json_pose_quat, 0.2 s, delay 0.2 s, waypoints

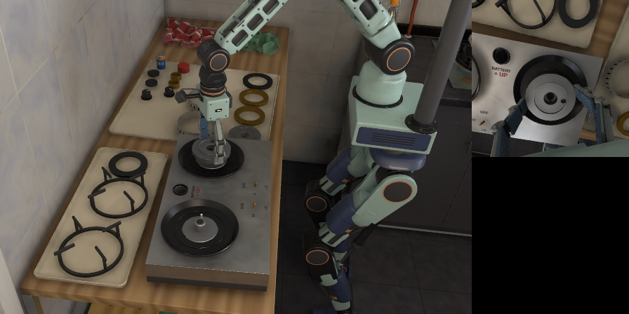R 489 257 926, 0 0 -100, 51 -86 0, 106. Base. Camera 302 1352 1785, 8 -78 -62, -99 -14 5
{"arm": {"position": [0.489, 0.257, 0.926], "rotation": [0.001, -0.965, -0.263, 0.000], "gripper": 0.106}, "base": [0.000, 0.000, 0.000]}

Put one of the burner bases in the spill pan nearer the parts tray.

{"arm": {"position": [0.489, 0.257, 0.918], "rotation": [0.000, -0.965, -0.262, 0.000], "gripper": 0.099}}
